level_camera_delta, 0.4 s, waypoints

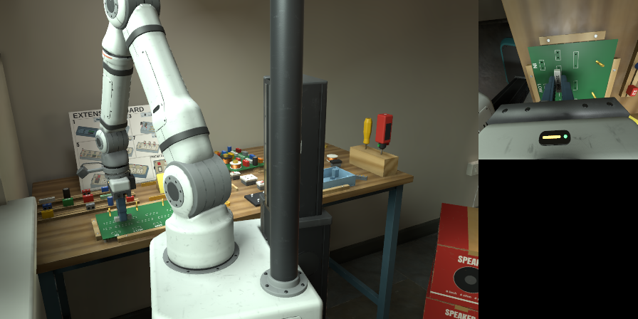R -344 497 1031, 1 100 -1, -44 1 90, 11. Base. Camera 544, -1 31 95, 100 2 0

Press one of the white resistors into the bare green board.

R497510502500501500489 B501500500
